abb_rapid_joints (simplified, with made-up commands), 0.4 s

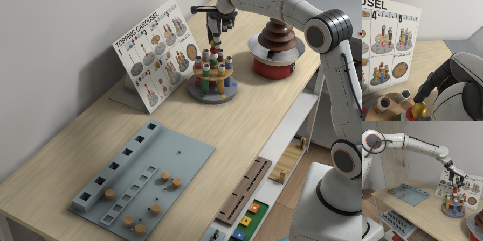R joints 32 25 80 -40 53 31, 644 -421 221, -1 0 -100, 45 -89 0, 9, tips 12 45 177, 30 87 179, 9 63 99, -14 59 88, -31 58 80. Torso joints 420. Base. Camera 115 1178 1290, 29 -70 -66, -92 -38 0
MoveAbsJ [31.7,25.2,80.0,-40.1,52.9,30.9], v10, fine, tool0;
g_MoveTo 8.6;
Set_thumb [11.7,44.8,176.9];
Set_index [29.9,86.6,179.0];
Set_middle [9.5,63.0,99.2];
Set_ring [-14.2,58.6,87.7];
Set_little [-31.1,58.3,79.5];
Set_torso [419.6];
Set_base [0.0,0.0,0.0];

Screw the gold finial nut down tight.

MoveAbsJ [31.7,25.2,79.9,-40.2,53.1,30.8], v10, fine, tool0;
g_MoveTo 0.0;
Set_thumb [20.8,43.6,176.5];
Set_index [21.5,88.3,178.0];
Set_middle [9.4,62.9,99.2];
Set_little [-30.7,58.3,79.7];
Set_base [-0.1,-0.2,0.0];
